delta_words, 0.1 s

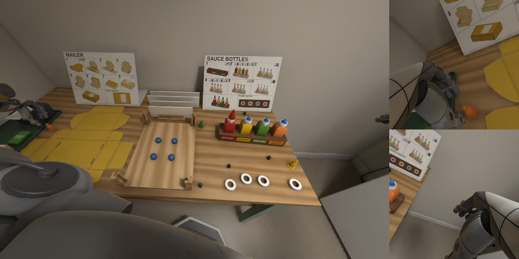R 574 283 235, 0 100 0, 33 0 94, 104, tips 9 -10 133, 25 112 135, 6 113 135, -11 113 131. L -773 457 469, 0 100 0, 36 0 -93, 40, tips 14 -23 134, 26 -79 136, 7 -79 135, -11 -44 71. Base. Camera 531, 0 75 66, 100 0 0

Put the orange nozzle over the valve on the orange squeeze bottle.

R right 0m500500500 L right 2 down 7 away 1 tipaway 0 open 1t500500500i500500500r500500500 B500500500
